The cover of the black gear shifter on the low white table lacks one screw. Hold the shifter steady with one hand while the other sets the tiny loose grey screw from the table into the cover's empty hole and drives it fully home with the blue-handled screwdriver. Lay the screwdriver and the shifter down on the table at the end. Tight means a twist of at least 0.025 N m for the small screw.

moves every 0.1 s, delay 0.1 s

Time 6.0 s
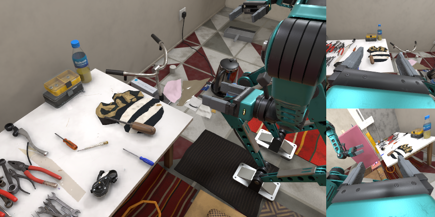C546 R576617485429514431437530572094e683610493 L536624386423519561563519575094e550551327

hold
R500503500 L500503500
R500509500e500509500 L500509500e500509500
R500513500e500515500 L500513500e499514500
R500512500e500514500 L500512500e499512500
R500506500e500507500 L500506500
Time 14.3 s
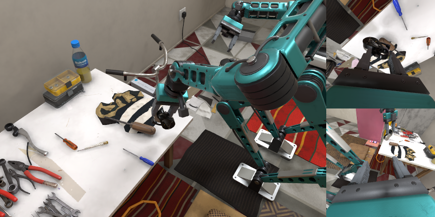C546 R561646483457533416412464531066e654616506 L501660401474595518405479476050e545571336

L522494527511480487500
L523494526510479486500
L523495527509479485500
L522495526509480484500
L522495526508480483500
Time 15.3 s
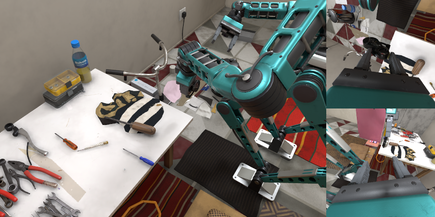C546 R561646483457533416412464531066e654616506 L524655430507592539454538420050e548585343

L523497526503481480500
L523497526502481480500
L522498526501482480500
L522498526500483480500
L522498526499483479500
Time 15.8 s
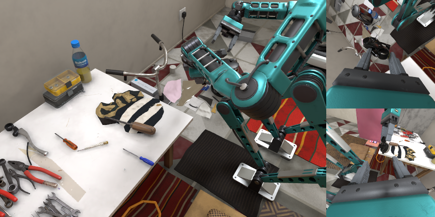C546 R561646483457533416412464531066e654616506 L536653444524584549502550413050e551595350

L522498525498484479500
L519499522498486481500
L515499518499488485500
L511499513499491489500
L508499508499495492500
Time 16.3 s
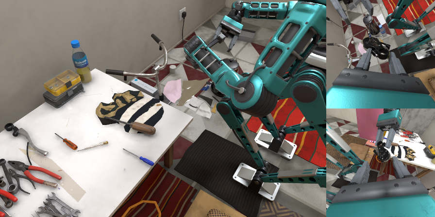C546 R561646483457533416412464531066e654616506 L547653457538574556543539419050e555603359

L504499504500498496500
hold
L500500500
hold
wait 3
R500500499500500502504 L500499500500501500500
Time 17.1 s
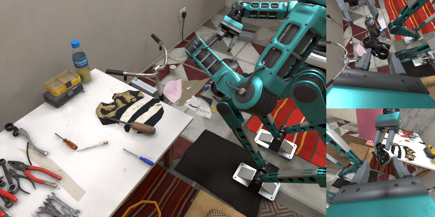C546 R561646483457533416412464531066e654616506 L549653459540572557550535421050e556604361

R500501499499500503500 L500498500500502499500
R499502498497500504500 L500496499500504498500
R499502497495499506500 L501495499499505497500
R499502496494499509500 L501494498499507497500
R498503496494500510500 L501494498499508497500
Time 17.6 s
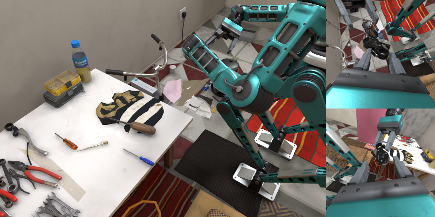C546 R561647482455525414415459533070e653617504 L550651459546571553546532417050e554604362

R498504496493500510500 L501493498499509496500
R499503496493499510500 L501493498498509496500
R499502496494499508500 L501494498499507497500
R499502497496500507500 L501495498499506497500
R499502498497500505500 L500496499499505498500
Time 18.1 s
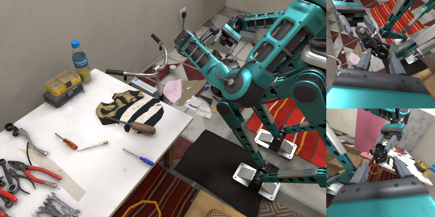C546 R560649479453506412423449538070e649617501 L550648458558569544534528410050e549603367

R500501499498499503500 L500498499500503499500
R500501499 L500499499500501499500
L500499500
R500500500500500500500
hold
hold
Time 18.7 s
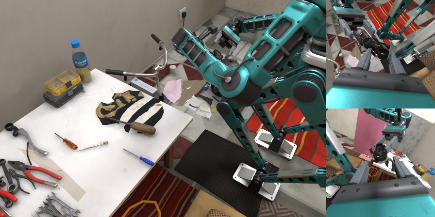C546 R560649479453502412425446539070e647617500 L550647457561568541531526409050e548603369

R498501498500500501500
R496501494
R494500490500500502500
R493500488500500502500
R492500486500499502500
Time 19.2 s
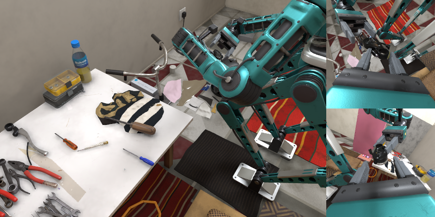C546 R558649476453500412426444539070e645617499 L550647457561568541531527409050e548603369

R491500485e491501490
R492500486
R494500488
R495500491
R497500495
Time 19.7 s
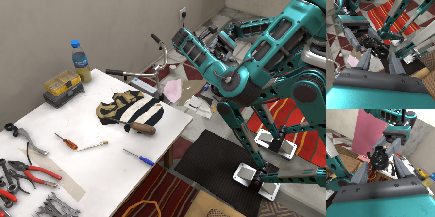C546 R554649469454500411427443538070e642618495 L550647457561568541531527409050e548603369

hold
hold
hold
R500500500500500500460
R500500500500500500460
R500500500500500500460
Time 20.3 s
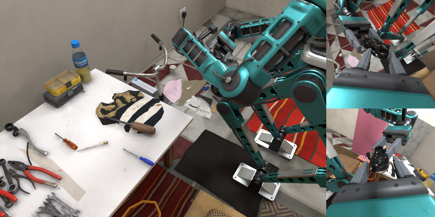C546 R554649468454500411427443538059e641618494 L550647457561568541531527409050e548603369

R500500500500500500460
R499499500500500501460
R499499499500500501490
R499499499499500500490
R500499499499501500490
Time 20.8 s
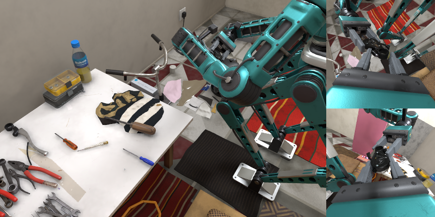C546 R554649468454500411427443538048e641618494 L550647457561568541531526409050e548603369

R500499500500501500500
hold
R499500500
hold
hold
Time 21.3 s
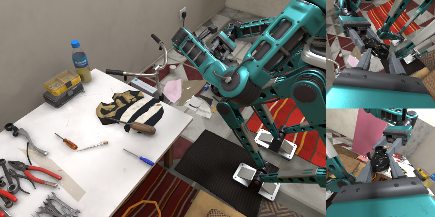C546 R554649468454500411427443538048e641618494 L550647457561568541531527409050e548603369

hold
L501500500500500500514
hold
hold
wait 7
L498499499
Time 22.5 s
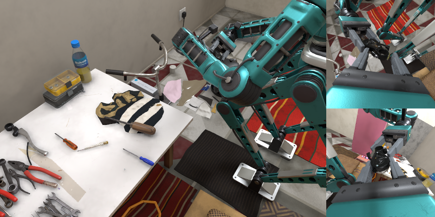C546 R553649468454500411427443538048e641618494 L550647457561568541531527409064e548603369

L496496498
L492492495
L488487492
L484486489499498500500
L482487485496495500500
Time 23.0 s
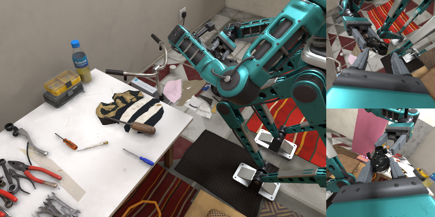C546 R553649468454500411427443538048e641618494 L546642455561568541531527409064e546601367

L479491481492491501460
L478498477489486502460
L478506473485480502460
L478511471483476503463
L477514470482473503500
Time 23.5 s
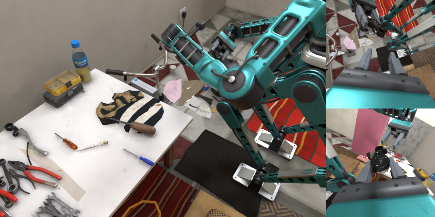C546 R553649468454500411427443538048e641618494 L534641442548578540555510417045e544595358

R500500499499501499500 L477515469483472504500
R499500498498503497500 L477515469485471504500
R499501498498505495500 L477514469486470504500
R499502498498506493500 L476514469487469505500
R498502498497507492500 L476514469489469506500
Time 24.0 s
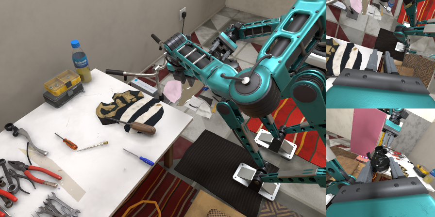C546 R553650467449501414426448544048e644619492 L521649425521592534591495458021e547587345

R498502497497507491500 L477514469492469506500
R499502497497508491500 L477513468493468506500
R499502498497508491500 L476513468494468507500e508489486
R498502498497508491500 L476513469496468508500e510494489
R498502497497508491500 L476512469499467509500e519507491
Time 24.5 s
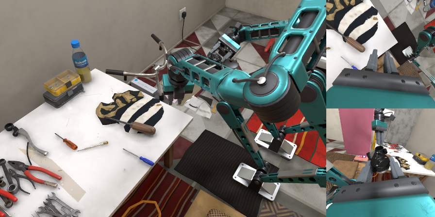C546 R552651466438506422426464557048e651620488 L508657407491597524598505518021e552581337

R499502497496508491500 L477512470501468509500e540533499
R499502498497508491500 L476512469502468510500e557554514
R498502498497508492500 L477512466503468510500e561558529
R499503497497508492500 L478513466504468511500e554552539
R499503497497508491500 L478513466505468511500e544543547
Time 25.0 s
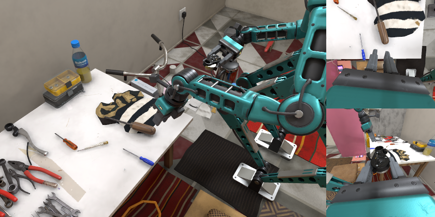C546 R551652464428514432431480570048e657620482 L495663390462592513568518571021e574599341

R499502498497508491500e511500499 L477512467507469512500e535536552
R499502498497508491500 L478511468509471514500e525528555
R500503498497507492500e509500501 L479511470511472514500e515522556
R499502497497506493500 L478512471512474514500e504517557
R500502499498505494500e506500505 L479514474510477513500e493511551
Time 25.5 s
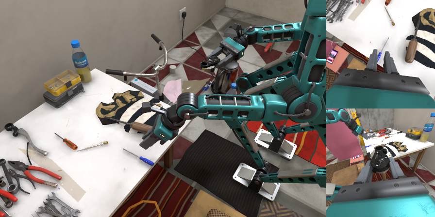C546 R551654463422523442440495580048e662620480 L483669371438578500515512598021e590617368

R500500499498503496500 L480517480509481511500e484505541
R500500500e502500506 L482518487506487508500e479502530
L484519493504493505500e478500520
L488516497502497503500e481498512
L491511500e486498507
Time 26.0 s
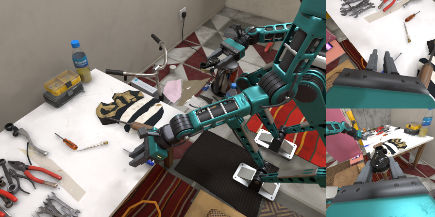C546 R551654463421526445443500582048e664620483 L473679362428568491488500599021e582620386

R500500500500501500500 L495506501
hold
R500500499500500500500
hold
hold
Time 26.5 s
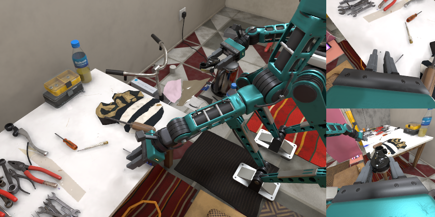C546 R551655462421526445443500582048e665620482 L471681362427568491488500599021e578619387

R500499500
hold
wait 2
L498502500
L495504500e491498504
L492506499e487497504
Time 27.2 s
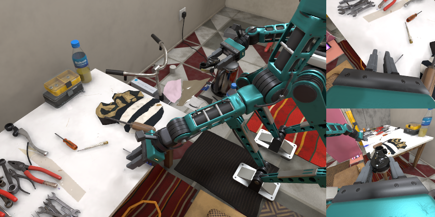C546 R551654462421526445443500582048e664620483 L471682362427568491488500599021e576619388

L492509500e485497502
L491509499e484496501
L490509499e482495501
L491508498
L494506500
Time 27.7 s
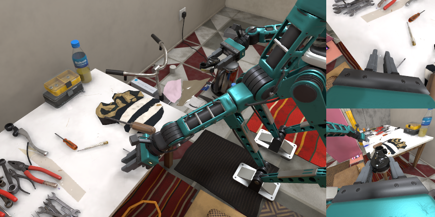C546 R551654462421526445443500582048e664620483 L466686361427568491488500599021e569617389

L496503500
L497503500
hold
hold
hold
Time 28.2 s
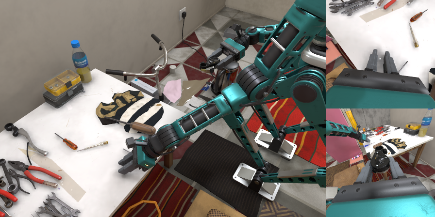C546 R551654462421526445443500582048e664620482 L464688361427568491488500599021e565616387

hold
L501500501
hold
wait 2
L500500499500500501500
L499500499
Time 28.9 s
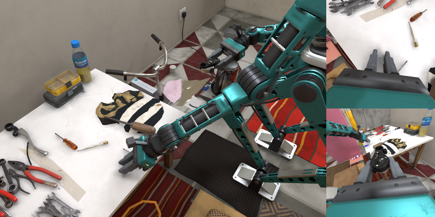C546 R551654462421526445443500582048e664620482 L464688361427568491488500599021e566616387

L499500499500500501500
hold
hold
hold
L500499501
L501500501500500501500
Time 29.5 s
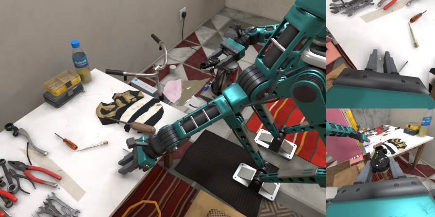C546 R551654462421526445443500582048e664620482 L464688361426567491488500599021e566616387

L501500501
hold
hold
hold
L499500500501500500496
hold
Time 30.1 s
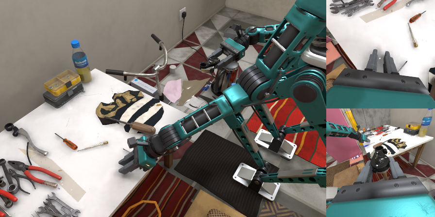C546 R551654462421526445443500582048e664620483 L464688361426566491488500599021e566616387

L500500500
L501500501500500500496
hold
L500500500500500500496
hold
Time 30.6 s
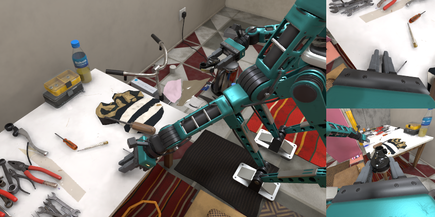C546 R551654462421526445443500582048e664620483 L464688362426566492488499599013e566616387

L500500499500500500497
hold
L500500500
hold
L500500501500500500497
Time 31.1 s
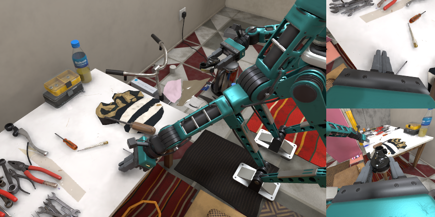C546 R551654462421526445443500582048e664620483 L464688361426566492488499599004e566616386

L500500500
hold
L500500500500500500506
L500498500
L500495500
L501491501499501500500
L503486504499502499500
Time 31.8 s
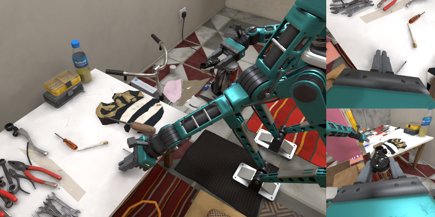C546 R551654462421526445443500582048e664620483 L464686361426566492488499599004e568616388

L507481509498505497500
L512476516497510494500
L519473525495515491500
L525472533494520489500e526506502
L530473538494524489500e525505495
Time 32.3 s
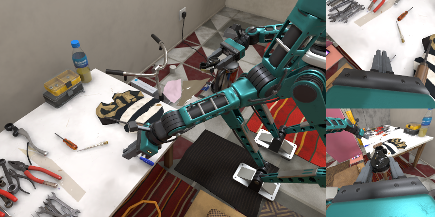C546 R551654462421526445443500582048e664620482 L470675369431572499503505600004e575619393

L532473541495527488500e521503493
L534473543496528488500e515501491
L535475544497529489500e511501490
L535476545498531490500e507501489
L535477545499532491500e502500490
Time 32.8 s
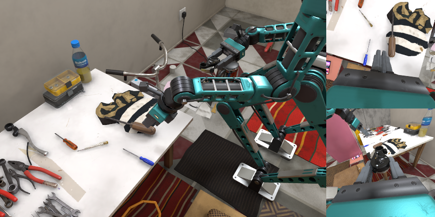C546 R551654462421526445443500582048e664620483 L489659393455587522556508583004e587620389

L536478545500532492500e500499491
L537480545502532493500e498499493
L537481545504532494500e496500496
L537482545506532495500e494500499
L537483545507532496500
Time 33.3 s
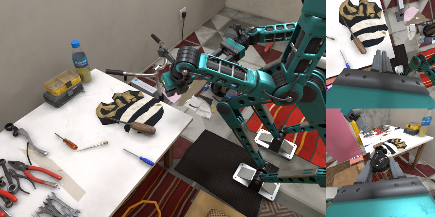C546 R551654462421526445443500582048e664620483 L509647418485590542593498537004e587620386

L536485544509532497500e492499496
L536486545511532497500e488497484
L537488544512531498500e484496477
L537490543514529499500e483495478
L535493540514527498500e485496488
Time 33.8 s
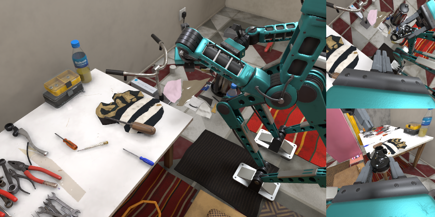C546 R551654462421526445443500582048e664620483 L527640440515582555598493484004e582619381

L531497536513523499500e491499502
L525502530512518499500
L519506523509512499500
L512509515505507500500
L507509508
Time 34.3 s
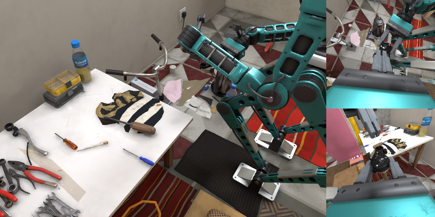C546 R551654462421526445443500582048e664620483 L543640458540568561584500446004e578619382

L503508504
hold
L500502500
hold
hold
hold
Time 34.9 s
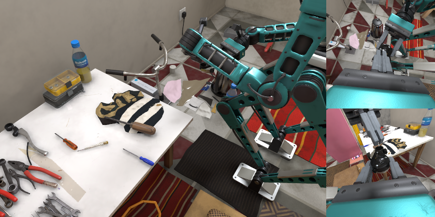C546 R551654462421526445443500582048e665620483 L544643460540568561583500445004e579619382

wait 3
L502501504499500498500
L504502507498500497500
L507502510498500496500
L508502512497500495500
L508503513497500495500
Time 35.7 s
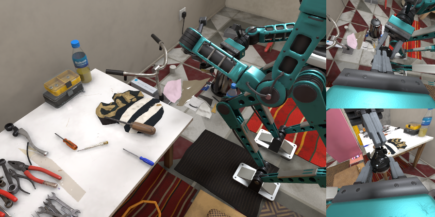C546 R551654462421526445443500582048e665620483 L546643463543568560583496445004e579619384

L507503512497500495500
L505503509498500497500
L503505506498500498500
L501505502
L500503500
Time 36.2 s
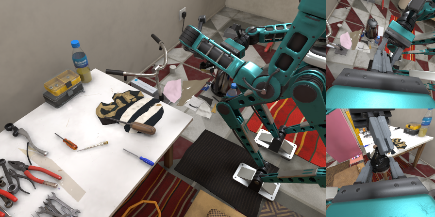C546 R551654462421526445443500582048e665620483 L549646468548567556583486445004e578619390

hold
L500501500
hold
hold
hold
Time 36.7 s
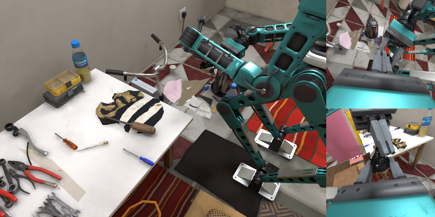C546 R551654462421526445443500582048e665620483 L549646468548567556583486445004e578619390

L499500499
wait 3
L500499500500500499500
hold
L501500500500500499500
hold
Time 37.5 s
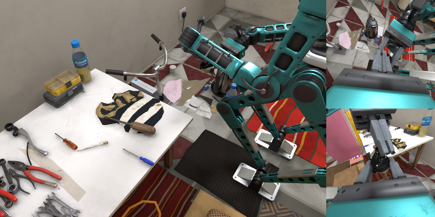C546 R551654462421526445443500582048e665620483 L549646468549567556583486445004e578619390

L500500500
hold
hold
L500500500501500501500
hold
hold
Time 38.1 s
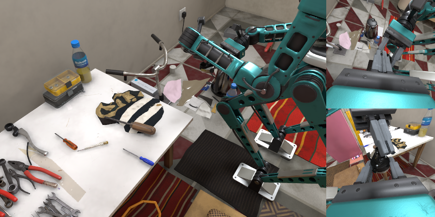C546 R551654462421526445443500582048e665620483 L549646468549566557583486445004e578619390

hold
L500501500
L500503500
L500503500
L500503500
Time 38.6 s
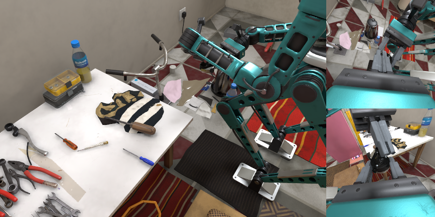C546 R551655462421526445443500582048e665620483 L549647468549566557583486445004e578619389

hold
hold
hold
L500499500
L500497500
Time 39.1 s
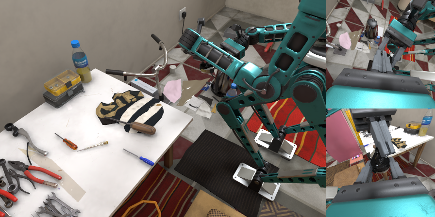C546 R551655462421527445443500582048e664620483 L549647468549566557583486445004e578619389

hold
L500499500
hold
hold
L500500500499500501500
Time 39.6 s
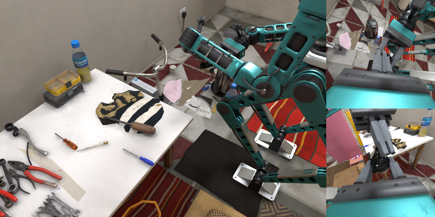C546 R551654462421526445443500582048e664620483 L549646468549566557583486445004e578619390

hold
L500500500499500500500
hold
hold
L500501500
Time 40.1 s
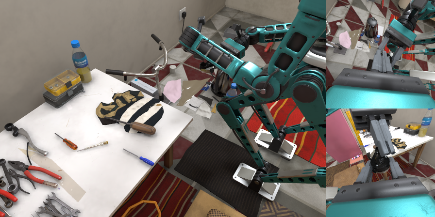C546 R551654462421526445443500582048e665620483 L549646468548567556583486445004e578619390

L500502500
L500503500
L500503500
hold
hold
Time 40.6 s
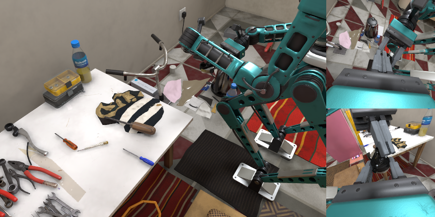C546 R551655462421527445443500582048e664620483 L549647468549567556583486445004e578619390

hold
L500499499
L500497499
hold
hold
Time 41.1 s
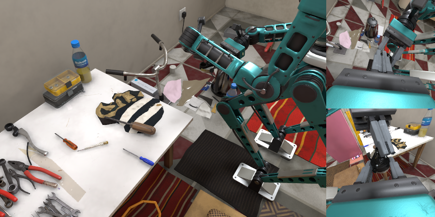C546 R551654462421526445443500582048e664620483 L549647468548568556583486445004e578619390

hold
L500499501501500500500
hold
L500500500501500499500
hold
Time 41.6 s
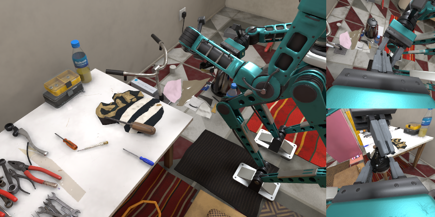C546 R551654462421526445443500582048e665620483 L549646468549567557583486445004e578619390

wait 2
L501501500
L501502500
L500503500
L500503500
hold
